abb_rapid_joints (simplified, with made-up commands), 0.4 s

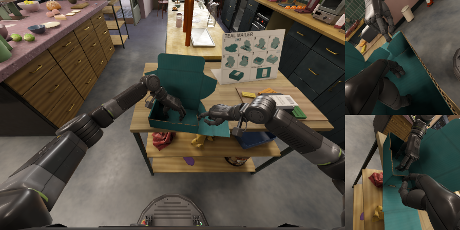R joints 37 55 -42 119 64 -60 -4, 432 -184 909, 11 2 -99, 63 77 9, 0, tips 33 78 94, 28 109 121, 6 40 64, -10 38 59, -22 38 55. L joints 63 15 -62 66 87 -74 -58, 508 -6 867, 1 0 -100, 14 99 0, 53, tips 16 -16 124, 24 -84 125, 7 -83 124, -9 -41 61, -21 -40 55. Torso joints 312. Base. Head 0 49. Camera 81 -2 1399, 64 0 -77, 0 -100 0
T_ROB_R: MoveAbsJ [36.8,55.4,-41.6,118.5,63.5,-59.9,-3.9], v10, fine, tool0;
T_ROB_R: g_MoveTo 0.0;
T_ROB_R: Set_thumb [32.6,77.6,94.2];
T_ROB_R: Set_index [28.1,108.9,120.6];
T_ROB_R: Set_middle [5.7,39.9,63.8];
T_ROB_R: Set_ring [-10.2,37.9,59.1];
T_ROB_R: Set_little [-22.3,37.7,54.7];
T_ROB_L: MoveAbsJ [62.7,14.7,-61.8,66.1,87.1,-74.1,-58.2], v10, fine, tool0;
T_ROB_L: g_MoveTo 52.5;
T_ROB_L: Set_thumb [15.6,-15.8,123.9];
T_ROB_L: Set_index [24.0,-83.6,124.9];
T_ROB_L: Set_middle [6.5,-83.1,124.5];
T_ROB_L: Set_ring [-9.5,-40.8,60.6];
T_ROB_L: Set_little [-21.0,-40.1,55.0];
Set_torso [312.3];
Set_base [0.0,0.0,0.0];
Set_head [0.0,48.7];

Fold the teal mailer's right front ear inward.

T_ROB_R: MoveAbsJ [52.0,42.5,-48.9,109.0,70.2,-83.2,-1.1], v200, fine, tool0;
T_ROB_R: Set_thumb [32.5,77.6,94.1];
T_ROB_R: Set_index [29.0,115.6,117.8];
T_ROB_R: Set_middle [5.7,40.0,63.7];
T_ROB_R: Set_ring [-10.2,37.9,59.0];
T_ROB_R: Set_little [-22.1,37.7,54.6];
T_ROB_L: MoveAbsJ [62.2,14.7,-62.4,65.8,86.4,-73.8,-58.4], v20, fine, tool0;
T_ROB_L: g_MoveTo 60.2;
T_ROB_L: Set_thumb [15.4,-9.4,124.4];
T_ROB_L: Set_index [23.9,-84.2,125.1];
T_ROB_L: Set_middle [6.5,-85.2,125.5];
T_ROB_L: Set_ring [-9.7,-40.5,64.0];
T_ROB_L: Set_little [-21.0,-39.1,57.0];
Set_base [-0.1,-0.1,0.0];
Set_head [0.1,48.6];
